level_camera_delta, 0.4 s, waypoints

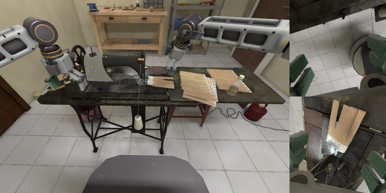R 126 321 606, -20 88 42, -11 41 -91, 112. L -334 341 426, 0 100 0, 100 0 -2, 112. Camera 1254, 0 68 73, 100 0 0

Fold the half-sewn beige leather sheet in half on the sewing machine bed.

R500502502499500500500 L500501501500500500500
